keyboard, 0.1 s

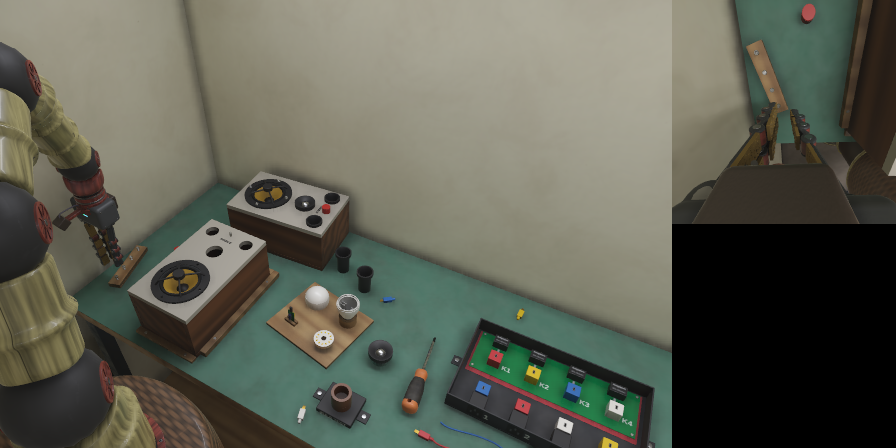R -548 858 882, -3 100 0, 86 3 -50, 20. Base. Camera 954, 0 65 76, 100 0 0

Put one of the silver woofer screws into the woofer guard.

> a1 f6
